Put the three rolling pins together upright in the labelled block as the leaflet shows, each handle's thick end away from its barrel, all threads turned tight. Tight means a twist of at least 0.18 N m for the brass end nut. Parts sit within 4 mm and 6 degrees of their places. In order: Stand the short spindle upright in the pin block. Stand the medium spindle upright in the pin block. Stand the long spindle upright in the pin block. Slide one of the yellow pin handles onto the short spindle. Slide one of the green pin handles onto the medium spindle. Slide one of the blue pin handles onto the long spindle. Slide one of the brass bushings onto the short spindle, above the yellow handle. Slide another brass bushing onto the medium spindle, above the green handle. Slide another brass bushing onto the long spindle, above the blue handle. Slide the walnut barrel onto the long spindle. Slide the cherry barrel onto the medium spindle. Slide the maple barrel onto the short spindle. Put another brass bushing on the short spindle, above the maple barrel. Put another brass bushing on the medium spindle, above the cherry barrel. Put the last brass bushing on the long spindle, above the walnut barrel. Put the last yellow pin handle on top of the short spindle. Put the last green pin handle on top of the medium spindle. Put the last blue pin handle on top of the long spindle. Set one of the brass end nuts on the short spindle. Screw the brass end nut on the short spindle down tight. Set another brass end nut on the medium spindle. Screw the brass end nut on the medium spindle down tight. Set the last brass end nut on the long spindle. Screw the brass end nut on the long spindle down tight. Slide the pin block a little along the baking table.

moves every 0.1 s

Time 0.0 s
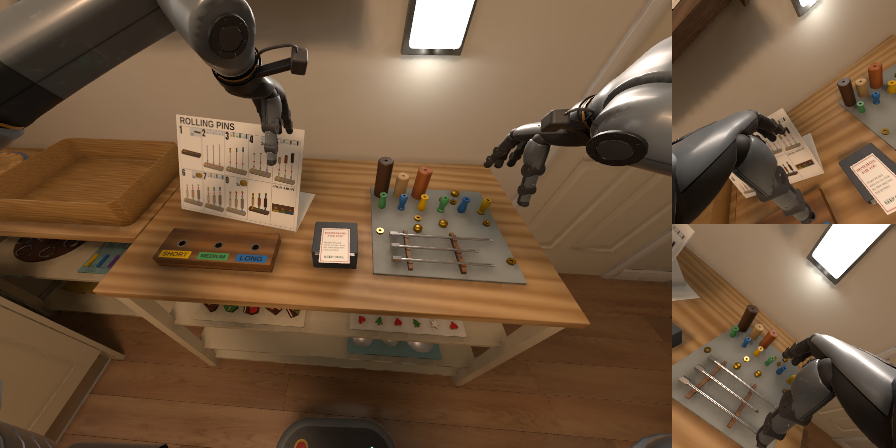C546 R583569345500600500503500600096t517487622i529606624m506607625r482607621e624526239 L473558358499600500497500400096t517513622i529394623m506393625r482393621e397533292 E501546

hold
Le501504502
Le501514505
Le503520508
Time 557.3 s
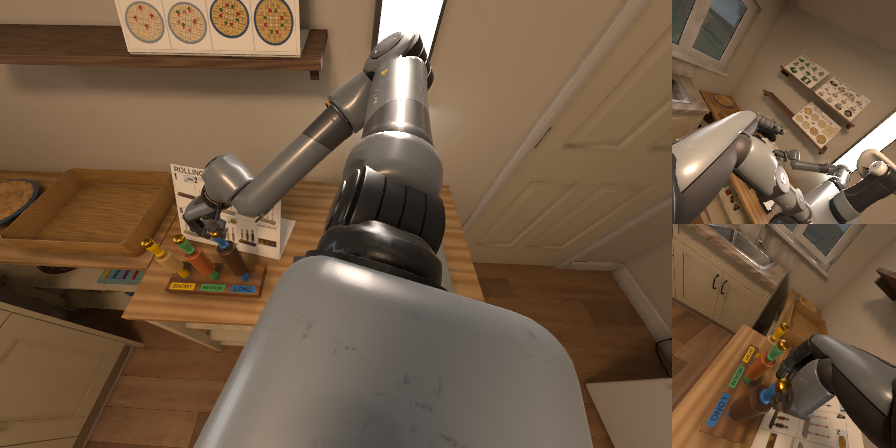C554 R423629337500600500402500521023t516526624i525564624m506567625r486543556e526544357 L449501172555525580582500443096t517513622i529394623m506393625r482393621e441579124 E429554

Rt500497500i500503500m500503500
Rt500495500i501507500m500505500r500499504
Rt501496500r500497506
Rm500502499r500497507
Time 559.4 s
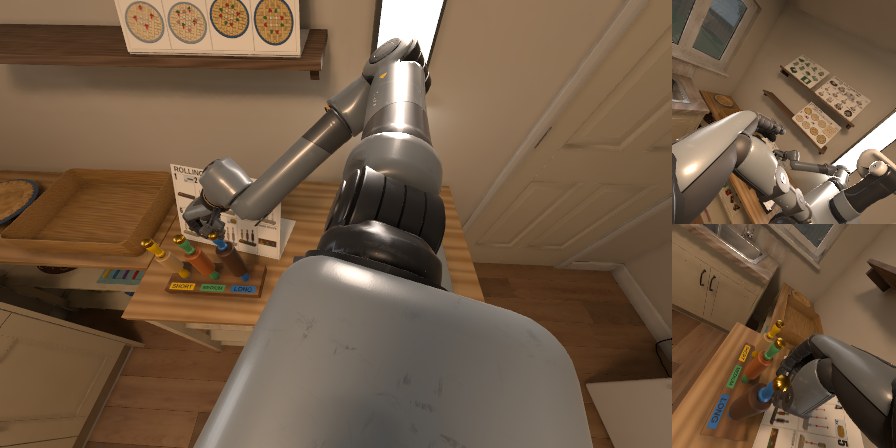C554 R423629337499600500405500531018t516530623i525566625m506564624r487541561e526547358 L449501172555525580582500443096t517513622i529394623m506393625r482393621e441579124 E429554

R500500500500509499500
R500500500500509499500r500501498
R500499500500506500500e500508500
Rt505527490i499485495m500488495r500501498
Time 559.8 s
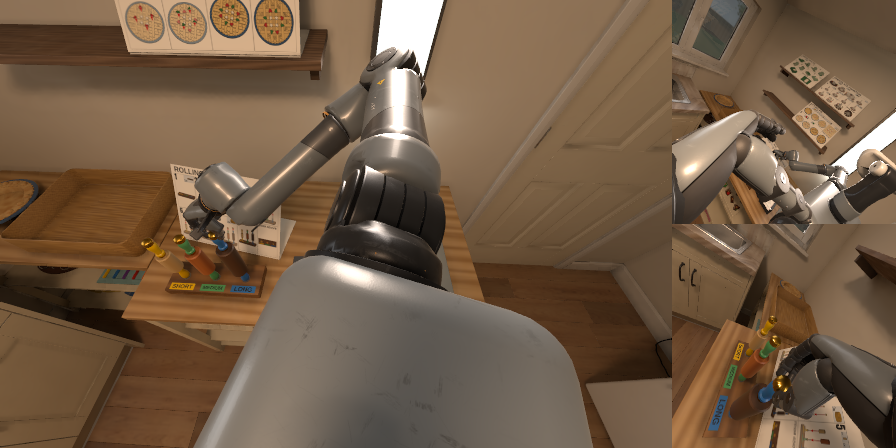C554 R423629336500600499409500542018t515530623i525565625m506564624r487541558e526550358 L449502172555525580582500443096t517513622i529394623m506393625r482393621e441579124 E429554

Rt506531487i499483494m500486494r500501498
Rt507534485i498481493m500485493
R500500500500501500500
R500500500500507500500
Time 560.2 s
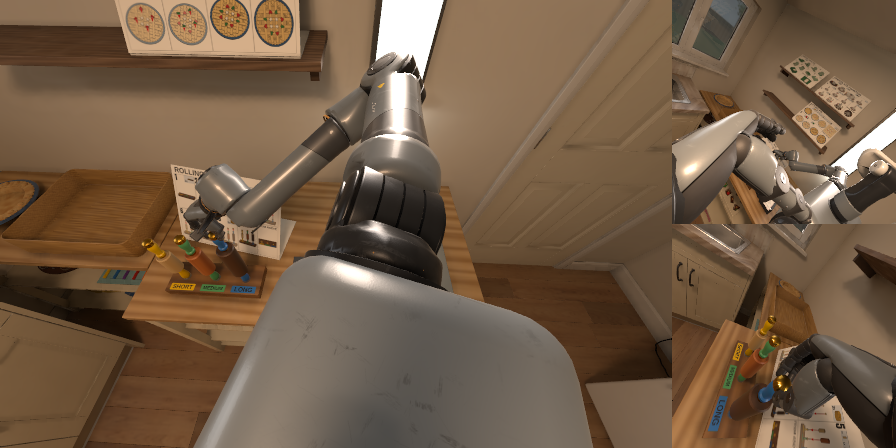C554 R423630337500600499410500543017t515530623i525565624m506564624r486542556e526551358 L449502172555525580582500443096t517513622i529394623m506393625r482393621e441580124 E429554

R500499500500514500500
R500499500500517500500
R500500500500516500500t507531487i499483494m500486494
R500500500501510499500i499482494
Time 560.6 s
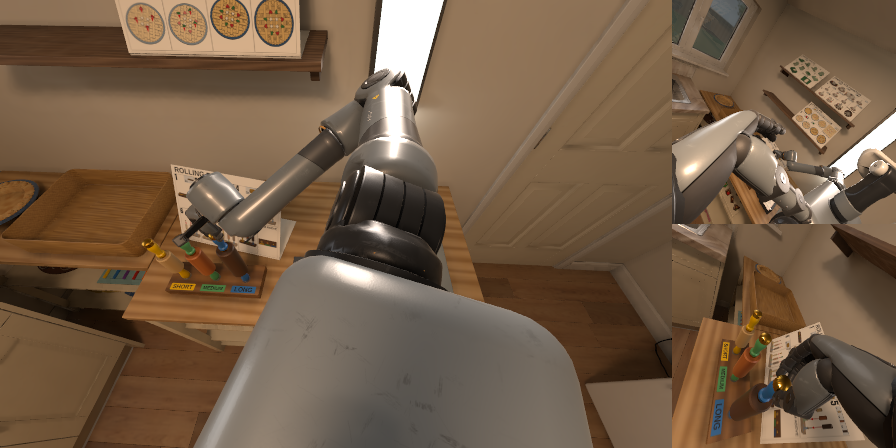C554 R423630337499600499422500563018t515530623i525565624m506564624r486542556e524557358 L449502172555525580582500443096t517513622i529394623m506393625r482393621e441580124 E429554

Rt508533485m500485493
R501500500500501500500
Rt508532486
hold
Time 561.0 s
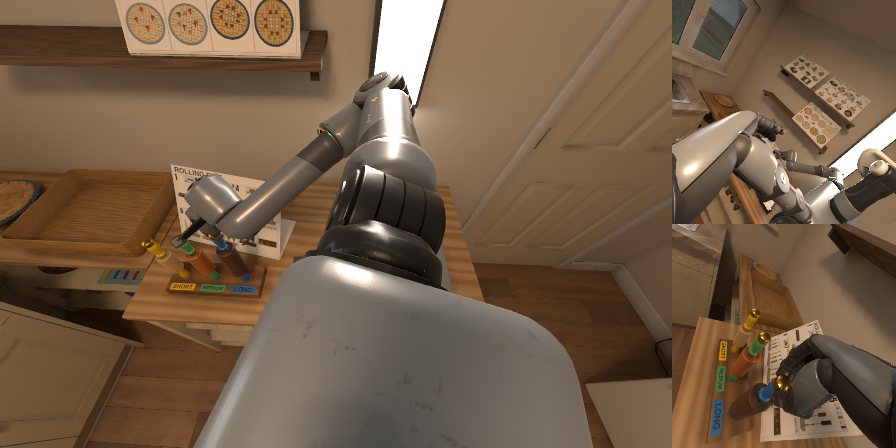C554 R423630336500600500423500564017t516530623i525565625m506564624r486542556e523558358 L449502172555525580582500443096t517513622i529394623m506393625r482393621e441580124 E429554

R500499500500501500500
R500500500500505500500
R500500500500509500500
R500500500500511499500
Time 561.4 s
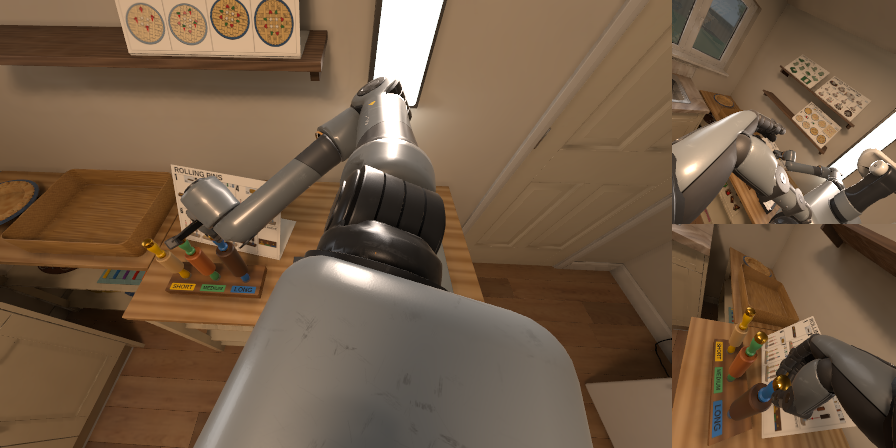C554 R423630336500600500429500570017t517530623i525565625m506564624r486542556e522560358 L449502172555525580582500443096t517513622i529394623m506393625r482393621e441580124 E429554

R500500500500511499500
R500500500500507500500
R500500500500503500500
hold
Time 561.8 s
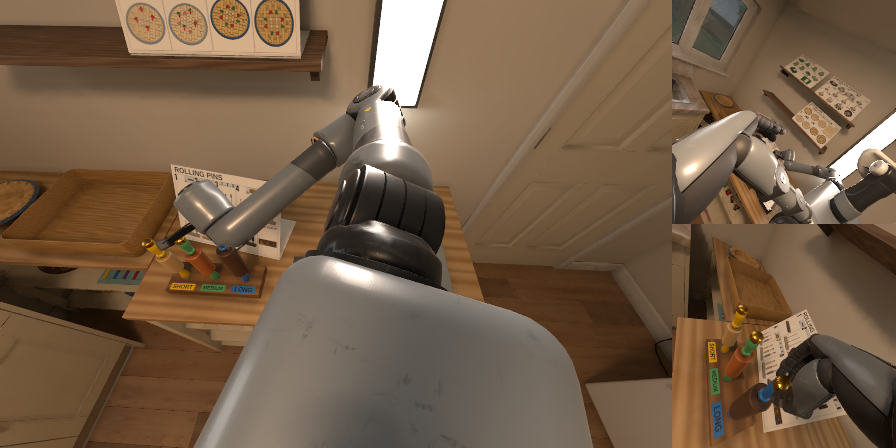C554 R423630336500600500435500576017t517530623i525565625m506564624r486542556e520564358 L449502172555525580582500443096t517513622i529394623m506393625r482393621e441580124 E429554

hold
R500500501500505500500
R500500501500510500500
R500500500500512500500
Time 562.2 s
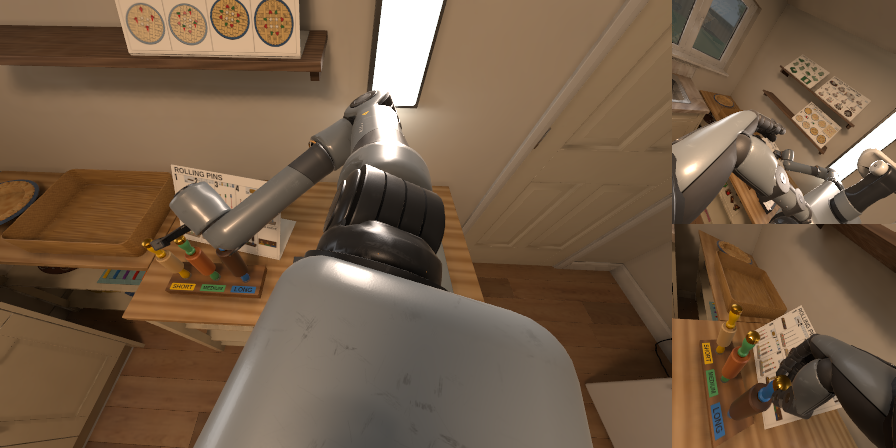C554 R423630336500600500442500582017t517530623i525565625m506564624r486542556e519566357 L449502172555525580582500443096t517513622i529394623m506393625r482393621e441580124 E429554

R500500500500511500500
R500499500500507499500
hold
hold
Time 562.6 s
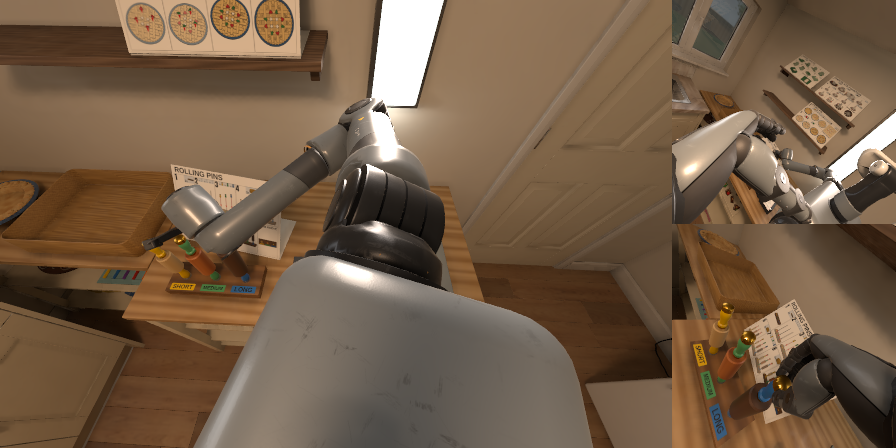C554 R423630336500600500449500586017t516530623i525565625m506564624r486542556e516569357 L449502172555525580582500443096t517513622i529394623m506393625r482393621e441580124 E429554

R501500500500505500500
R501500500500510500500e492505500
R500500500500512500500
R500500500500511500500
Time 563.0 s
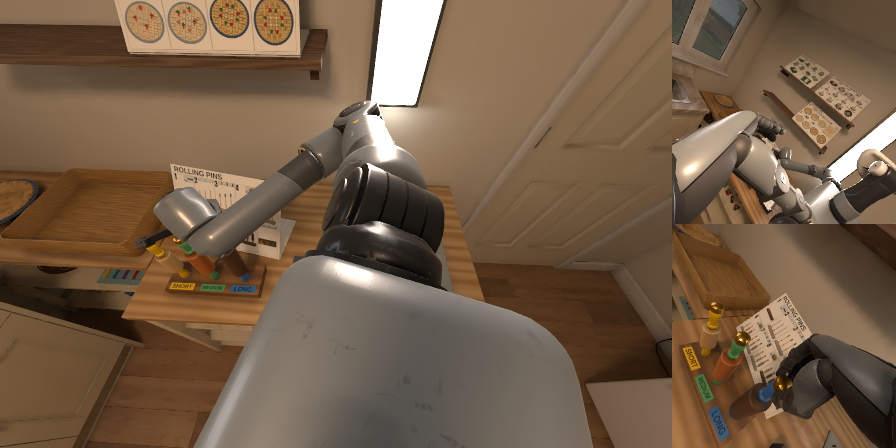C554 R423629336500600500461500592018t516530623i525565625m506564624r486542556e514570357 L449501172555525580582500443096t517513622i529394623m506393625r482393621e441579124 E429554

R500499501500507500500
hold
hold
R501500500500501500500t509531487m500485494
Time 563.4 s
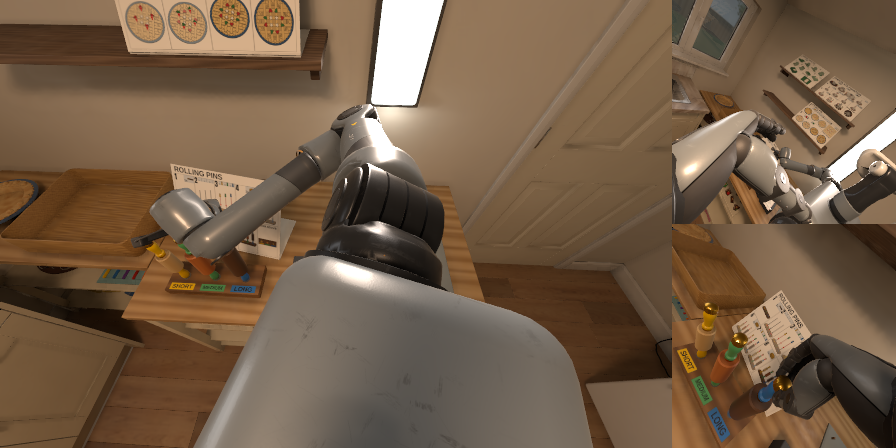C554 R423629336500600500464500593018t515530623i525565625m506564624r486542556e513572356 L449501172555525580582500443096t517513622i529394623m506393625r482393621e441579124 E429554

R500500500500502500500
R500500500500506500500
R501500500500510500500
R500500500500512499500
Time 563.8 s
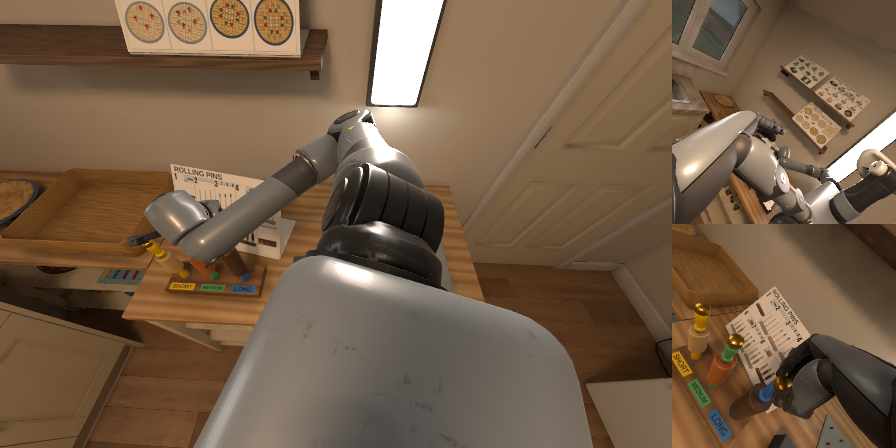C554 R423629336500600500474500596018t516530623i525565625m506564624r486542556e511574355 L449501172555525580582500443096t517513622i529394623m506393625r482393621e441579124 E429554

R500500501500511499500
R500500501500507500500
hold
R501500500
hold
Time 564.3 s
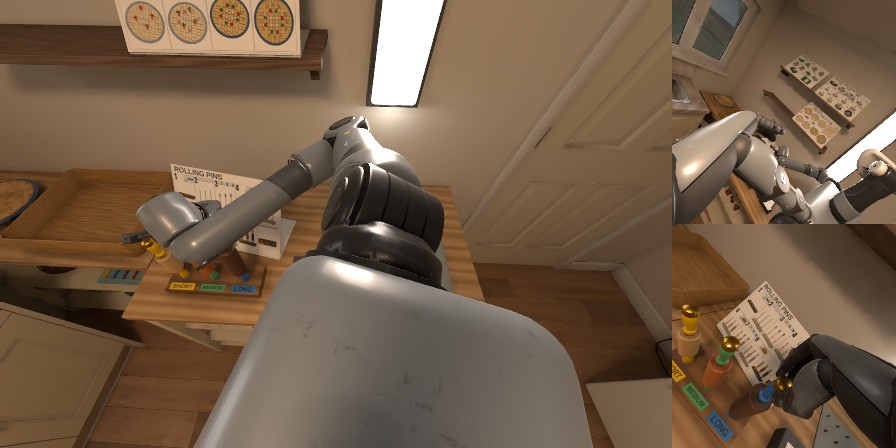C554 R423629336500600500481500598018t516530623i525564624m506564624r486542556e508577355 L449501172555525580582500443096t517513622i529394623m506393625r482393621e441579124 E429554

R501500500500502500500t509530487i499484494m500485493
R501500500500506500500
R500500501500510500500
R500500501500512500500
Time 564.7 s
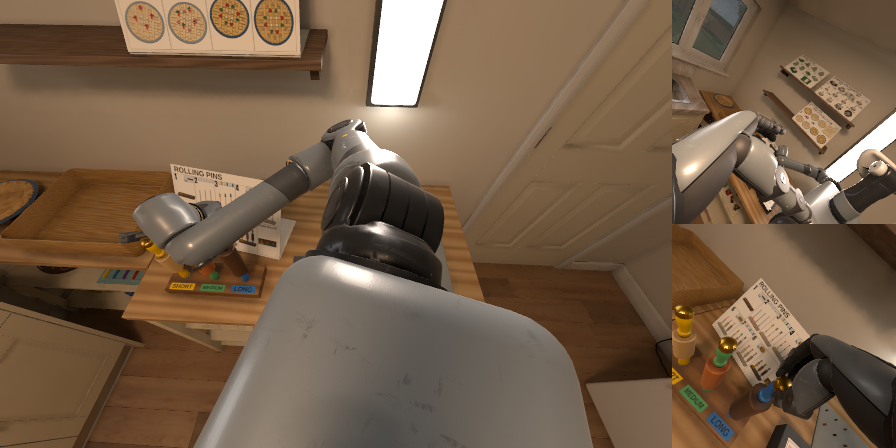C554 R423629336500600500488500599018t517530623i525564624m506564624r486542556e507578354 L449501172555525580582500443096t517513622i529394623m506393625r482393621e441579124 E429554

R500499500500512500500t509533486i499483494m500485493
R501499500500508500500
hold
Rt502531486m500483492
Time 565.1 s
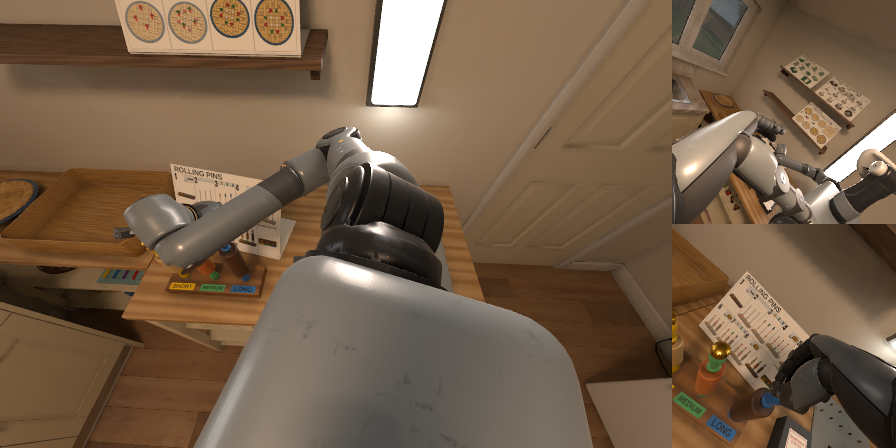C554 R423629336499600500500500600000t525545619i524556622m506558622r486542556e505581352 L449501172555525580582500443096t517513622i529394623m506393625r482393621e441579124 E429554

R501500499t497518492i499490497m500489496
Rt496514494i499490497m500492498
Rt497512495m500495499
R501500497500499499500t498506496i499492497m500499499r500500501
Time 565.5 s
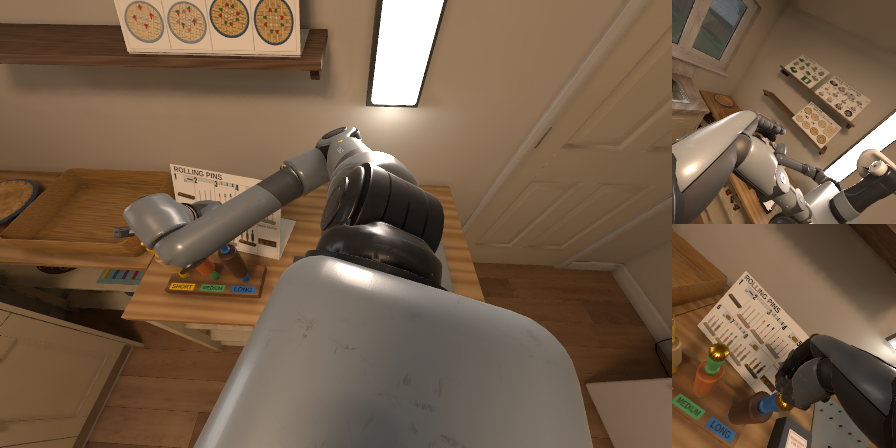C554 R423629337499600500500500600000t521549618i525559623m506552621r486542556e505581352 L449501172555525580582500443096t517513622i529394623m506393625r482393621e441579124 E429554

R501500497500498499500t497492502i500500499m500508502r500499505
R501500497499497500500t496478505i501510501m500516503
R502500498499497500500t495474506i501512502m500517504r500497507
R502501498500497500500t495470505i501510501r500499507
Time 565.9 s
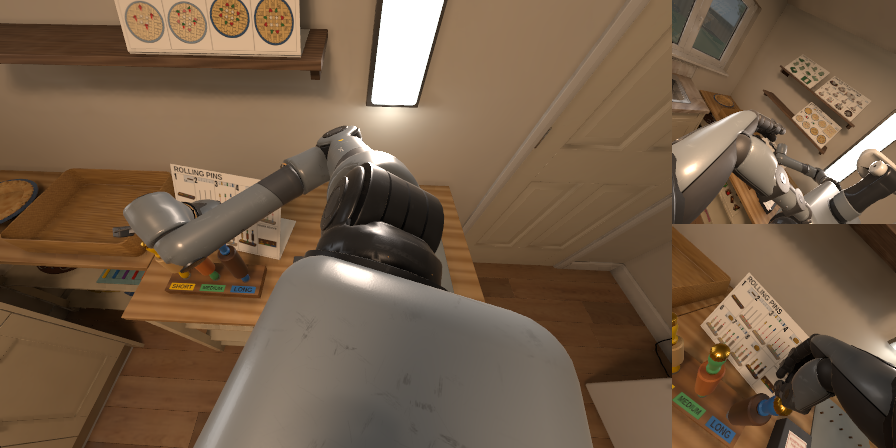C554 R423629337500600500497500600010t521540620i525567624m506566624r487541562e505580352 L449501172555525580582500443096t517513622i529394623m506393625r482393621e441579124 E429554

R503502496500495500500t494472504m500505501
R503503496500483500500t494475502
R504504497500466499500t493479501e527471512
R505504497500456499500t493483500e537459514
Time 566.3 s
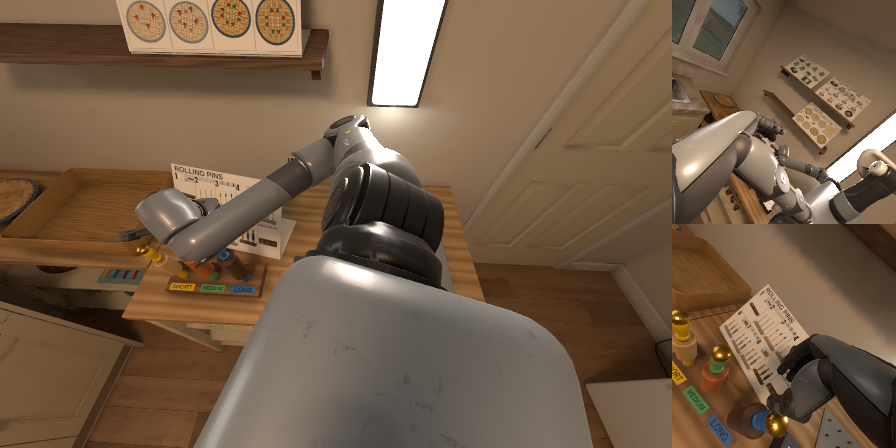C554 R422628337499600500471500596033t521522623i526571624m506571625r487540567e511574355 L449502172555524580582500443096t517513622i529394623m506393625r482393621e442579124 E429554

R508504498500453500500t491484500
R510504498500463500500t489484500
R511504496500481500500t489483500 L505499500
Rt490482500
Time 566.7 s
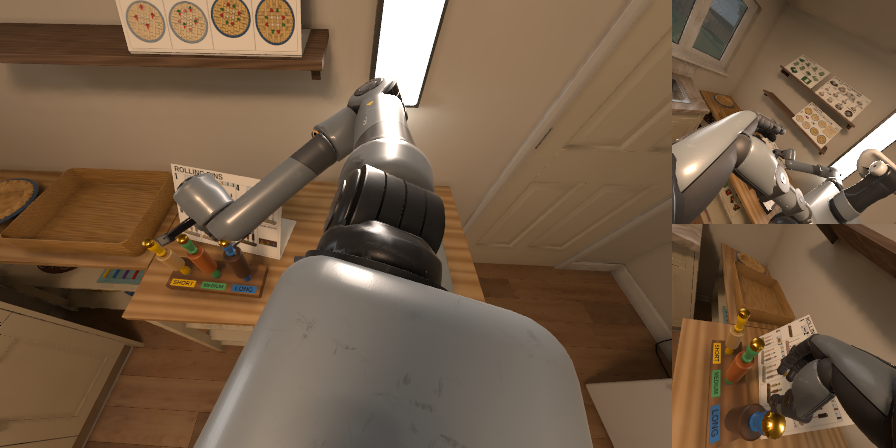C554 R422628337500600500430499572030t517525623i526571624m506571625r487541567e521560357 L449501172555525580582500443096t517513622i529394623m506393625r482393621e441579124 E429554

Rt492481500
Rt494480501
Rt497479501
Rt502496501
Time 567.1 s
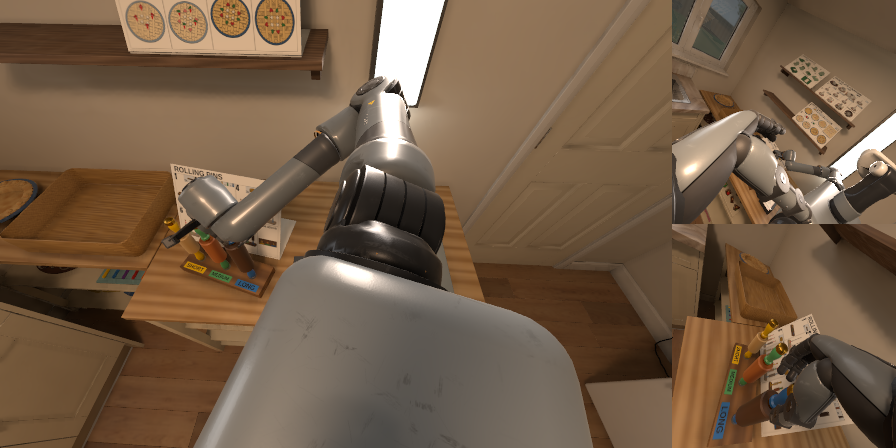C554 R424629337500600500429500571047t510508623i526572624m506571625r487541567e522560358 L449501172555524580582500443096t517513622i529394623m506393625r482393621e441579124 E429554

R500499499t506511500 L503500499
Rt506514500 L499500500
Rt504511500
hold
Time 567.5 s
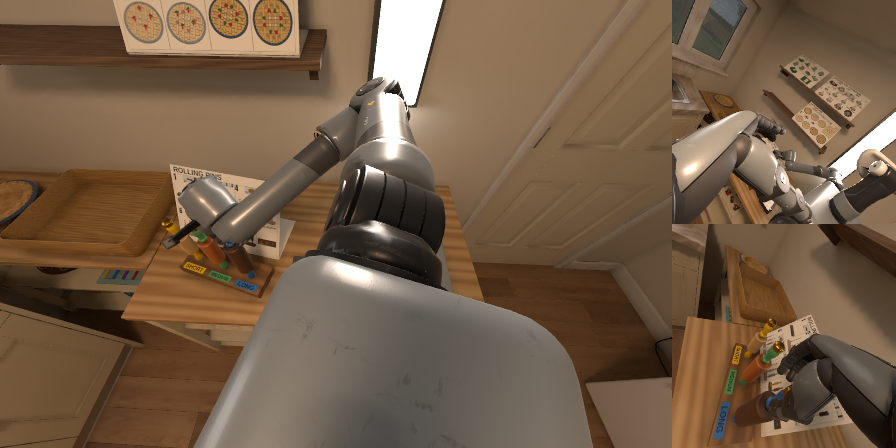C554 R423629336500600500429500570035t516520624i526572624m506571625r487541567e521560358 L449501172555525580582500443096t517513622i529394623m506393625r482393621e441579124 E429554

R501498499t501499500i500504500m500504500
R502491499
R501484500
R500483501
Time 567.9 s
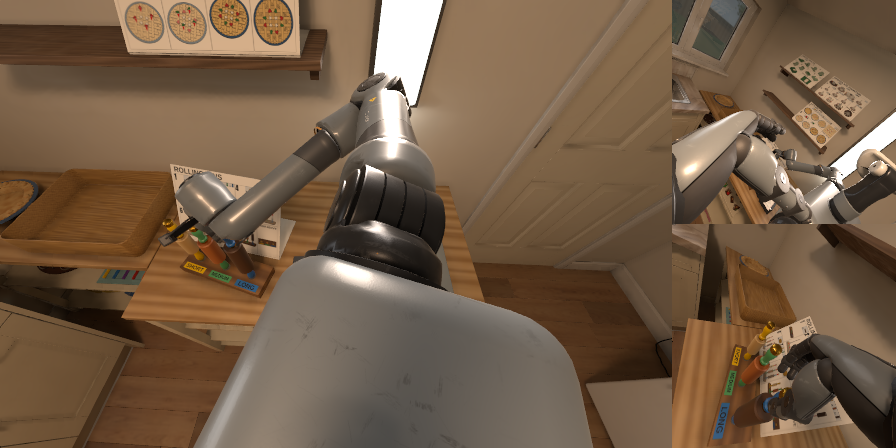C554 R423625336499600500429499570040t517519624i526575624m506575625r487541567e521558358 L449501172555525580582500443096t517513622i529394623m506393625r482393621e440579124 E429554

R499486501500499499500
R499490504500495499500
R499494507500491500500
R500496509500488501500
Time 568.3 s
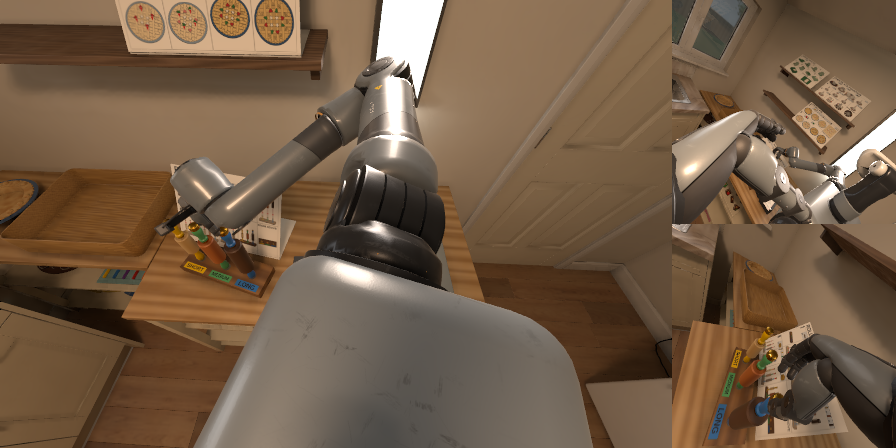C554 R423621338500600500424500565040t517519624i526575624m506575625r487541567e524552358 L449501172555525580582500443096t517513622i529394623m506393625r482393621e441579124 E429554

R502497510499486500500
R503498506499486500500
R505499500500487500500
R506501496500490500500
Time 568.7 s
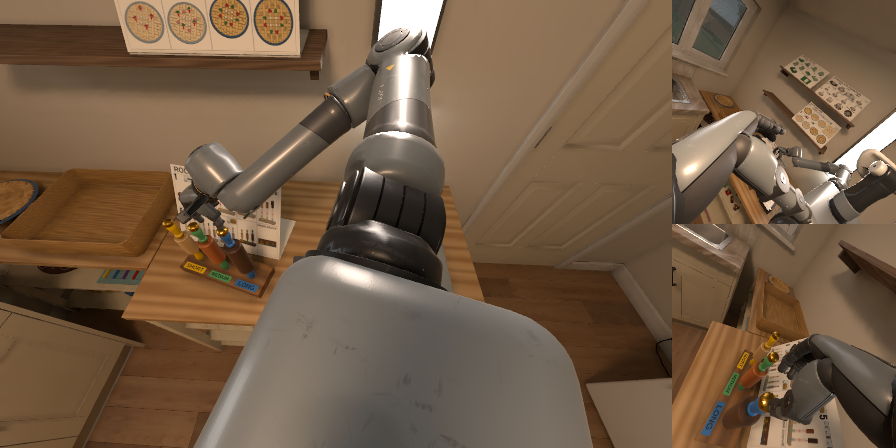C554 R424620340500600500412500548040t517519624i526575624m506575625r487541567e527542357 L449501172555525580582500443096t517513622i529394623m506393625r482393621e441579124 E429554

R505502495500493500500
R503501497
hold
hold
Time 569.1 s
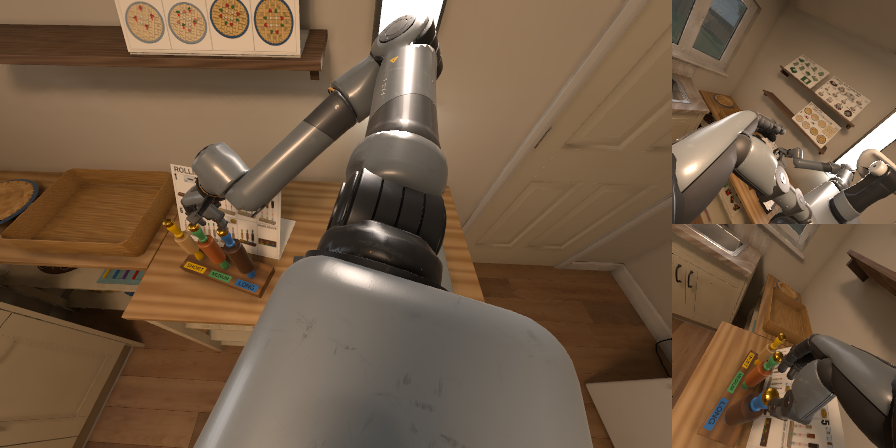C554 R425620339500600500409500542040t517519624i526575624m506575625r487541567e528539356 L449501172555525580582500443096t517513622i529394623m506393625r482393621e441579124 E429554

hold
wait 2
R499500500
hold
R500500500
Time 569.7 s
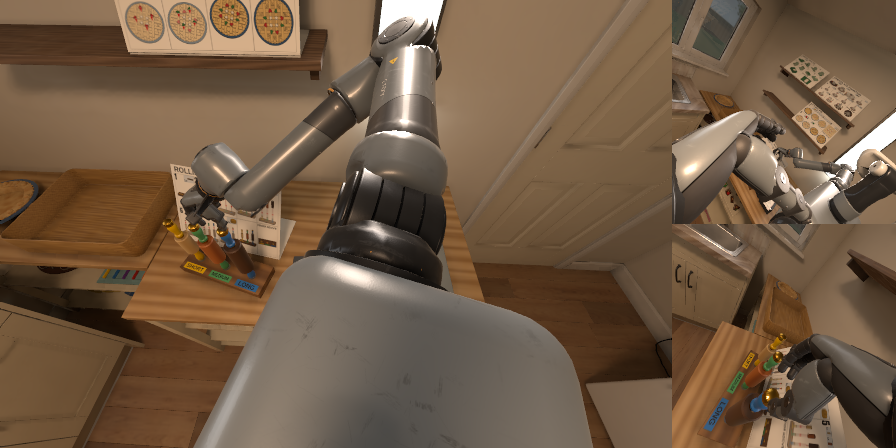C554 R425620339500600500409500542040t517519624i526575624m506575625r487541567e528540356 L449501172555525580582500443096t517513622i529394623m506393625r482393621e441579124 E429554

hold
hold
R504505499t500501500i500499500m500499500
R508511499500499501500t500508499i500497500m500496499r500500499
R507513499t500503500i500498500m500497500r500499500
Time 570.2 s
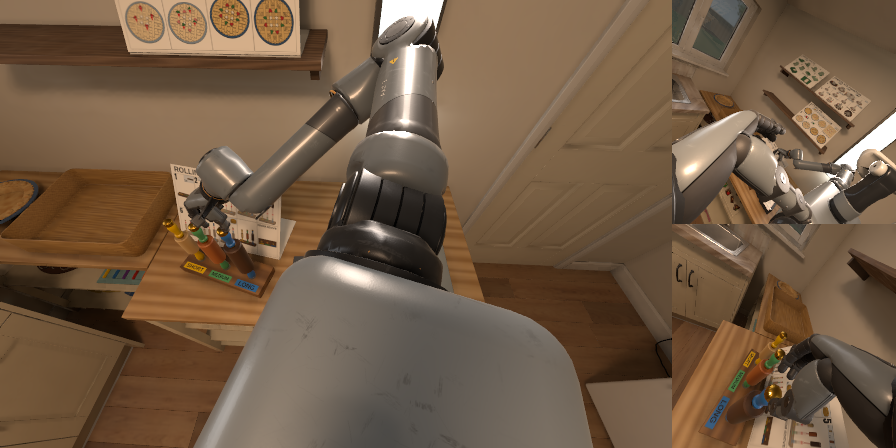C554 R427623339500600500409500542037t517521624i526574624m506574625r487541567e529539356 L449501172555525580582500443096t517513622i529394623m506393625r482393621e441579124 E429554

R505513500500500500500t500504499m500498499
R502511500t501511498i500494500m500494499r500500498
R501509500t500501500i500499500m500499500r500501500
R500506500t500496501i500499500
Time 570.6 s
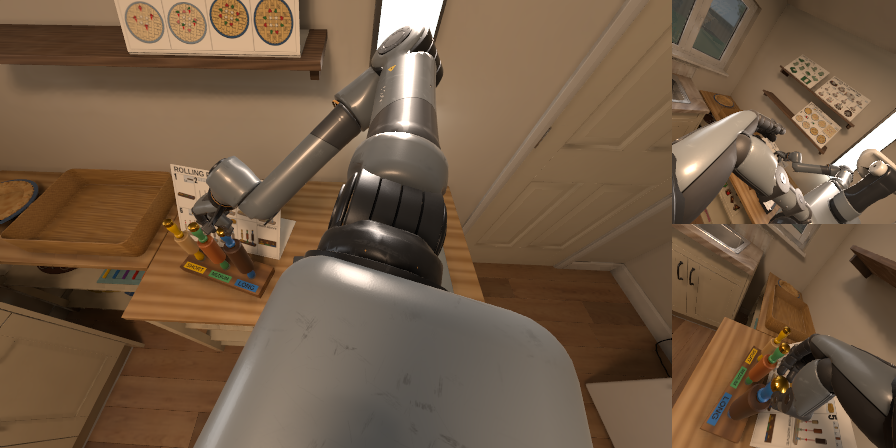C554 R428628339500600500409500542024t517529622i526570624m506569624r487540566e529543356 L449501172555525580582500443096t517513622i529394623m506393625r482393621e441579124 E429554

Rr500500501
hold
hold
Rt500499500i500501500m500501500
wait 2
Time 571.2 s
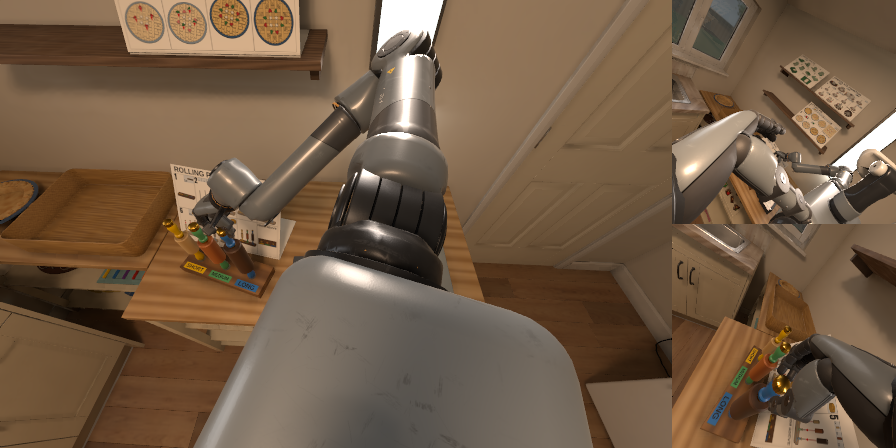C554 R428628339500600500409500542033t517522624i526572625m506572624r487540567e529543356 L449501172555525580582500443096t517513622i529394623m506393625r482393621e441579124 E429554

hold
Rt500503500i500498500m500498500
R500500500500501500500t500509500i499492500m500492500
R500500500500502500500t500512500i499489500m500488500
Rt500503500i500498500m500499500
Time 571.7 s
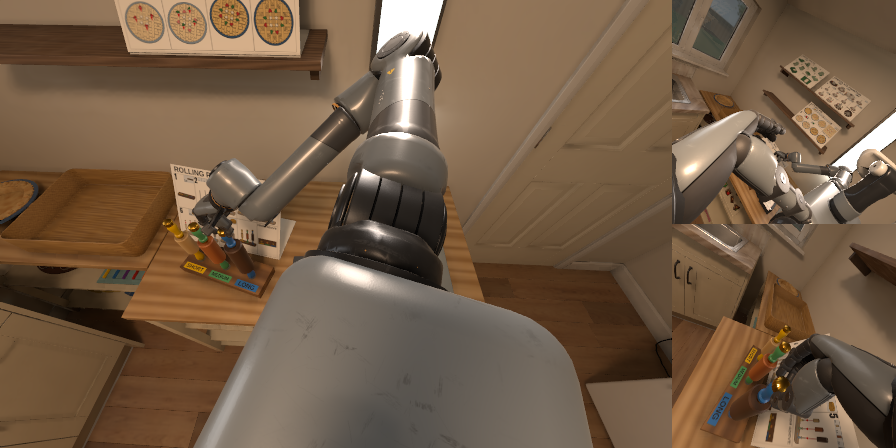C554 R428628339500600500410500543021t517528624i525565625m506565625r487540567e529544357 L449501172555525580582500443096t517513622i529394623m506393625r482393621e441579124 E429554

R500500500500501500500t501514495i500495498m500496497r500500498
R501500500500502500500t503528489i499489496m500490494r500500497
R500500500500502500500t504534485i499483494m500484493r500500497
R500499500500502500500t504531486i499482494r500500497
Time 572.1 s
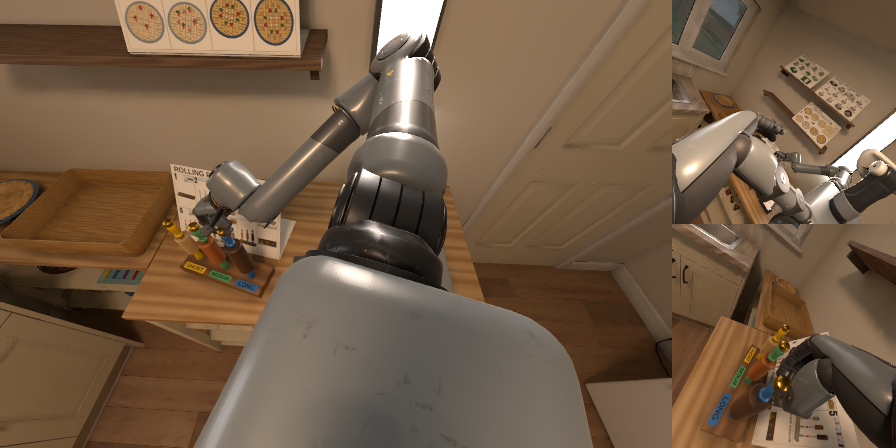C554 R428628339500600500411500545018t516532623i525566624m506566624r487540564e529544357 L449501172555525580582500443096t517513622i529394623m506393625r482393621e441579124 E429554

R500499500500503500500t505532486i498481494m500482493r500500497
R500499499500504500500r500500497
R500499499500506500500r500500497
R501499500500509500500
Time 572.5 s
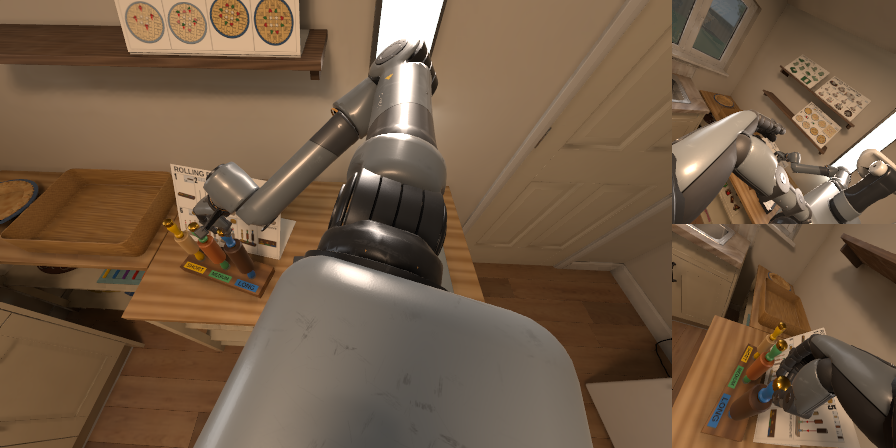C554 R428628339499600500415500552018t516531623i525565625m506565624r487540560e529546357 L449501172555525580582500443096t517513622i529394623m506393625r482393621e441579124 E429554

R501500500500510500500t506533485r500501497
R500500500500509500500
R500499500500505499500
Rt508533485m500482492r500501499
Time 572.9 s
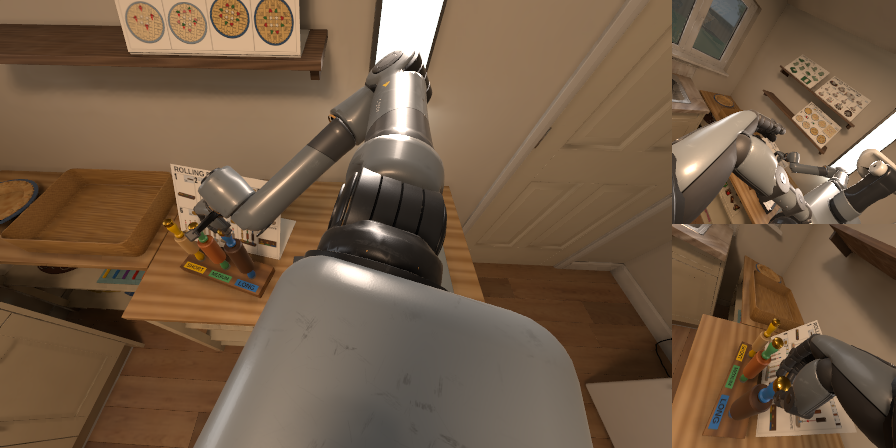C554 R428628339500600500420500560018t514531623i525565624m506566624r487541557e528550357 L449501172555525580582500443096t517513622i529394623m506393625r482393621e441579124 E429554

R501500500500501500500
hold
Rt509532486i499483494r500501499
hold
hold
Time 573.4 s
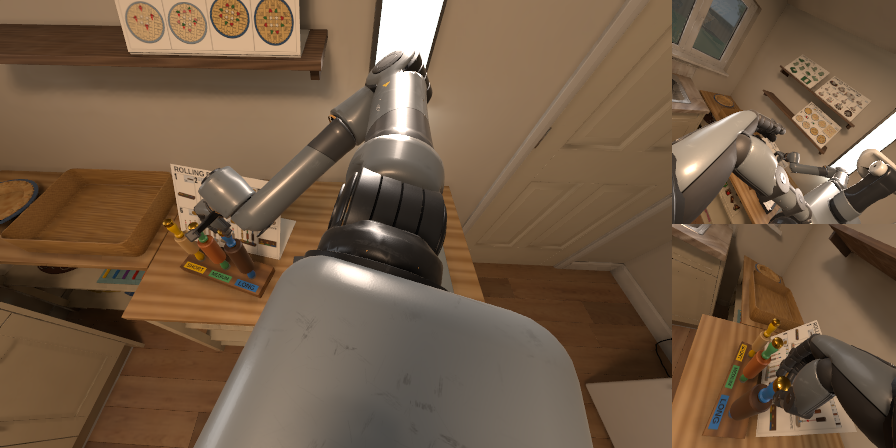C554 R428628339499600500420500560018t514531623i525565624m506566624r486543556e528550357 L449501172555525580582500443096t517513622i529394623m506393625r482393621e441579124 E429554

R501499501
hold
hold
R501500500500506500500
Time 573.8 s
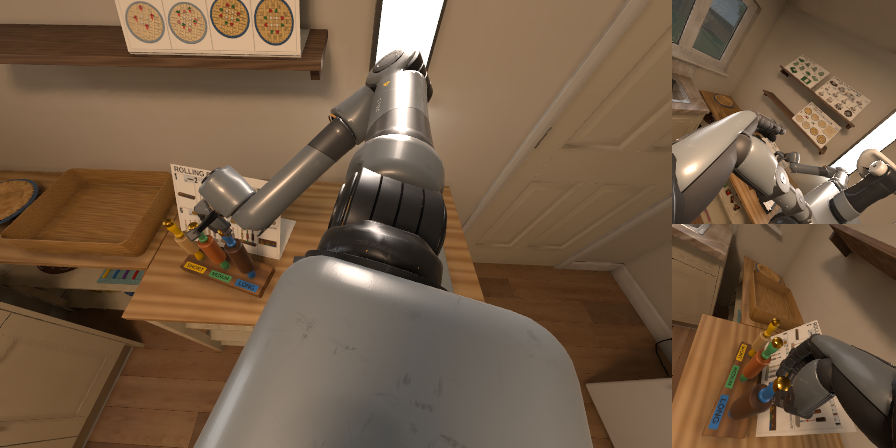C554 R428628339499600500421500561018t514531623i525565624m506566624r486543556e528550357 L449501172555525580582500443096t517513622i529394623m506393625r482393621e441579124 E429554

R501500500500511500500t510532486m500483492e494508501 L501500500
R501499500500512500500
R501499500500511499500
R501500500500507499500
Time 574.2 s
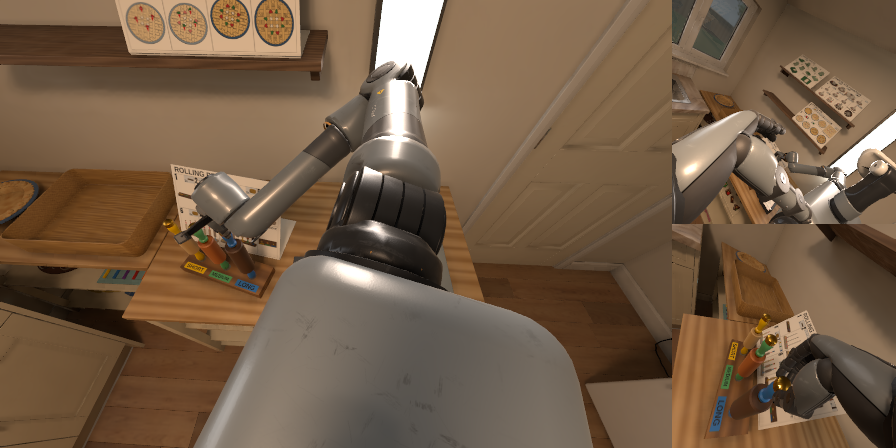C554 R429629339500600500431500573017t518531623i525563624m506566624r486543556e526554358 L449502172555525580582500443096t517513622i529394623m506393625r482393621e441580124 E429554

hold
hold
Rt503525490i499490496m500486494
Rt501509498i500496499m500495499
Rt500499500i500501500m500501500
